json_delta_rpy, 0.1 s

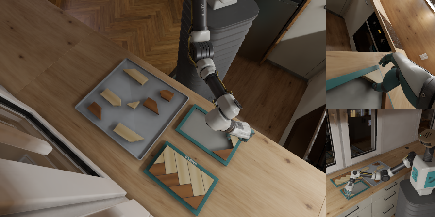R 621 -222 30, 28 9 -96, 30 94 18, 63, tips 14 8 124, 24 86 125, 6 86 126, -10 40 63, -21 39 59. Base. Camera 702 -619 851, -38 15 -91, 38 92 -1

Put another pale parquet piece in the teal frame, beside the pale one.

{"arm": {"position": {"x": 0.1, "y": 0.2, "z": 8.2}}}
